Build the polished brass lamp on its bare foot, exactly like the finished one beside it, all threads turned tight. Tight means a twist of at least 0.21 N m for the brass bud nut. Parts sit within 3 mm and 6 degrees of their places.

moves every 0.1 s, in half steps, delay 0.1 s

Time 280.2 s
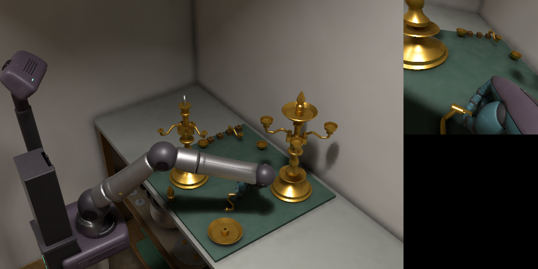C536 R525810577466594502504500600000t515535623i516557624m507543568r490540560l479540554e460738546

R498498501499500492500t500496501i499505501m499500508r500500506l500499506
R496498499499502485500t500496501
R494498500499502479500
R491496499496502472500
R491496499495500463500t499497500m500501500
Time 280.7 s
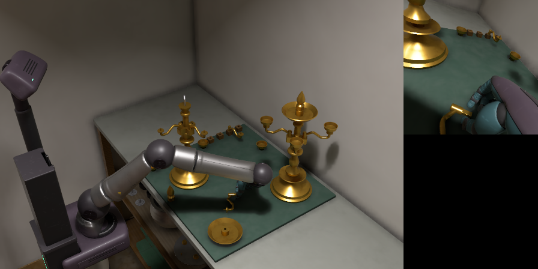C536 R525810577472596501505500600008t516531624i515565625m506543574r490540565l479539560e458735546

R489496500495500455500
R487496500495500449500t499499500
R487496498495502444500e415436507
R487496498494502441500t500501500
R487498498493502439500
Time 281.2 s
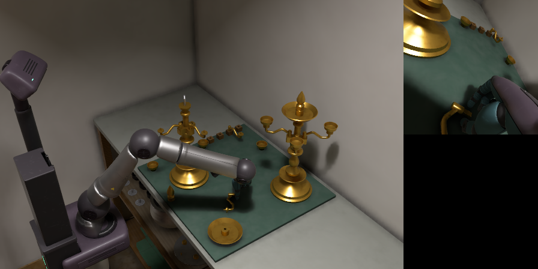C536 R524810577501600499505501600011t515528624i515565625m506544574r490540566l479539560e445724547

R485500501491500439500
R487502498492500441500
R487504500493500443500
R489504498494500447500
R489504500494500453500
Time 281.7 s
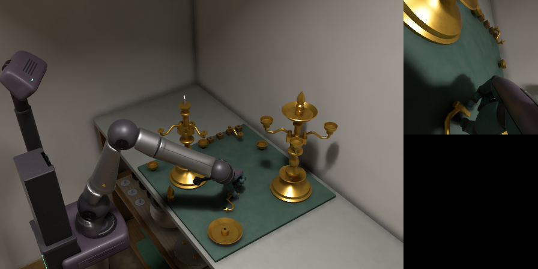C536 R524810577540591494507503600011t515529624i515565625m506544574r490540566l479539560e429715546

R490504497494500460500
R490504497494500466500
R492504496495500474500
R495502498496500482500
hold
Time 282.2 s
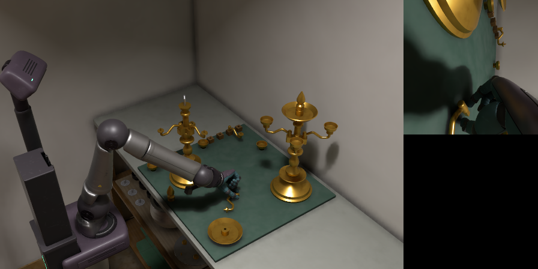C536 R523810576563577491508505600011t515529624i515565625m506544574r490540566l479539560e423713543

R497500499
hold
Ri500499500
hold
hold
R500500500499496503500t500505500i501494500
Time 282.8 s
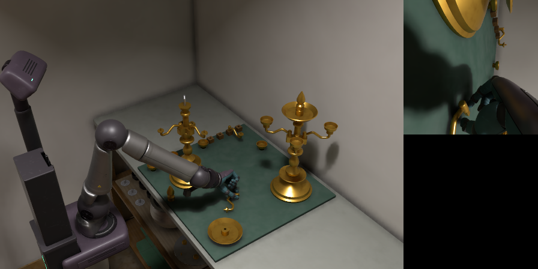C536 R523810576566574490508506599011t515529624i515565625m506544574r490540566l479539560e422712542

R500502500499492503500
R500502500499492503500t500505500i501494500
Rt500504500i501492499
Rt500504500i501492499
Rt500504500i501491499
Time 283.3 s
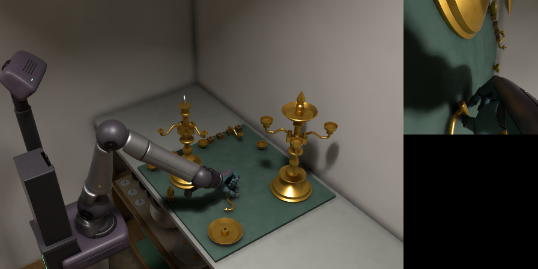C536 R523810577566575492504506600003t515535624i515561626m506544574r490540566l479539560e423713542

Rt500499500i501492499
Rt500501500i501492499
Rt501505498i502491497m500500499l500500499
Rt501513496i503485494m500500497r500500497l501500497
Rt502517494i504481492
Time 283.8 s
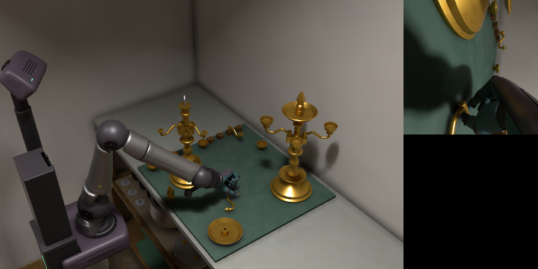C536 R523810577566575493504506600000t515537624i516557627m506544574r490540565l479539559e423713542

R498502494504500501500m500500497r500500497l501501497
R496502495509500501500t501515495m500500497r500500497l501500497
R496504495509500501500t500514495m500500497l500500498
Rm500500497r500500497l500500498
hold
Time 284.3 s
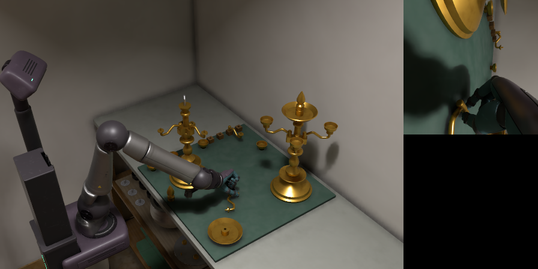C536 R524809577566575496504502600000t516539624i520556626m506544569r491540561l479539555e423713541

Rm500500497r499501497l500501498
hold
Rt501514495m501500497l500501498
hold
Rm500501498r500501499l500501499
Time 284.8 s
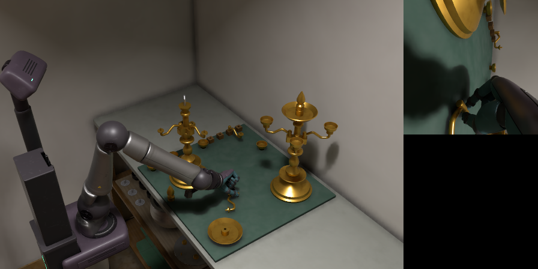C536 R524809577566575496504501600000t517539624i520556626m507544564r490541557l478541552e423713541

hold
R495506498
Rt501515495r500501499
hold
Rt501511496i499485494
Rt500504499i499495499
R497504497t500499500i501501500r500499500
Rt500497500i501504500
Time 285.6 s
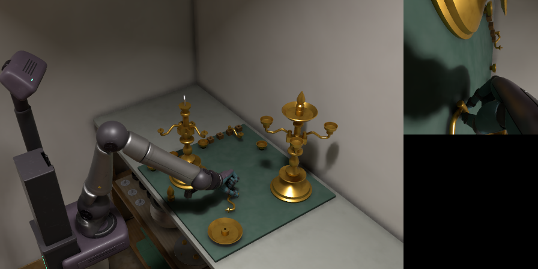C536 R523810577566575496504501600000t516538624i518556626m506545563r490542556l478541551e423713541

Rt501496500i501505500
Rt500492499i499509499m500499505r500499502l500499501
Rt499495500i498509499m500498507r500499506l501498505
Ri498509500m500498508l500499504
Ri498506500m500500506l500499503
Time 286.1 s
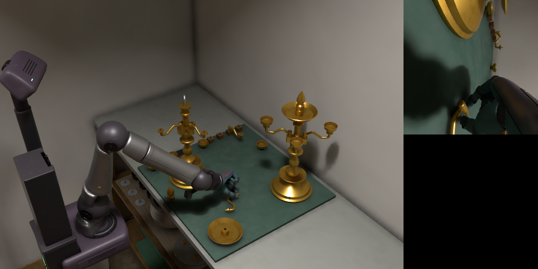C536 R523810576566575496504502600007t516531624i518562625m506544567r490541559l478540553e423713541

Ri497503500m500501504r500500502l500500502
Ri497502500r500500502
R499498498504498499500i498498500r500500502l501500502
R499498496506496498500i500496501m500500501r500500502
R497498497508496497500r500500502l500500502
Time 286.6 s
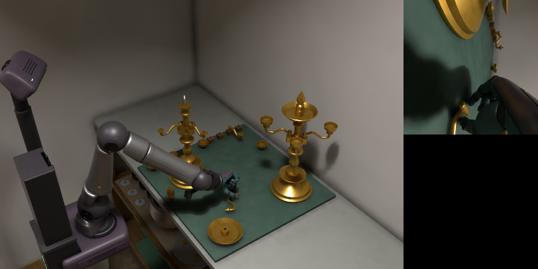C536 R523810577566575496504501600011t515530624i515568625m506544573r490540564l478540557e423713541

R497500497509494497500
Rl500500501
hold
hold
hold
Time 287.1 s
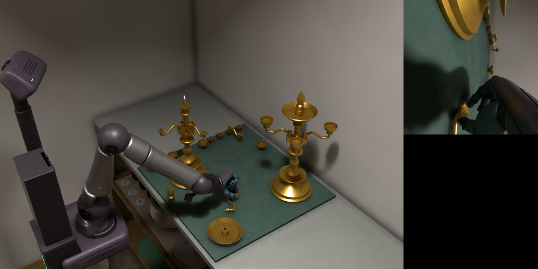C536 R523810576567574502501497600009t515530624i515565626m506543574r490540566l478539559e424714539

hold
hold
Rt499499500
hold
R500502500t500499500
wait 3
R499500498503498501500t501505500i501493499
R499500496504498501500
Rt501505500i501494500
Rt501506500i500496500
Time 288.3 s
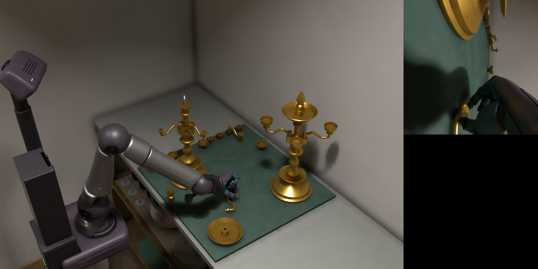C536 R523810576567574503501496600005t514532625i516559625m506543574r490540566l478539559e425714538

Ri500501500
Rt502506500
Rt502507500
Rt502507499
Rt502505498i500497499
